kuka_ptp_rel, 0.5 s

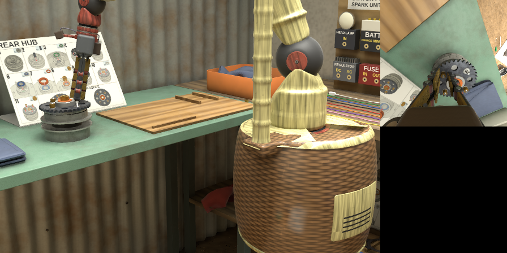R joints -38 19 21 84 13 47 145, 528 444 964, 2 23 -97, -90 42 8, 21. Torso joints 155. Base. Camera -975 1071 1306, 79 -55 -27, -57 -82 -1

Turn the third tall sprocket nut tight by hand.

PTP_REL {A1 0.67, A2 0.85, A3 -0.08, A4 -1.93, A5 1.35, A6 3.14, A7 -23.29}
